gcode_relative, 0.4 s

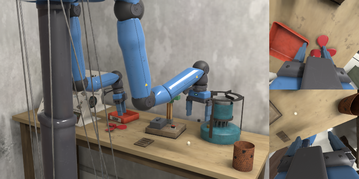R 446 -298 208, 0 0 -100, 0 -100 0, 94. L 454 265 86, 8 -15 -99, -87 -49 0, 52. Base. Camera -697 -1108 666, 66 72 -24, 74 -67 0

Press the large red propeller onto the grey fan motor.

T1 G91 G1 X0.0 Y0.5 Z0.1
T2 G91 G1 X-0.1 Y0.6 Z-0.1
M100 (base) 1.8 -37.0 5.9
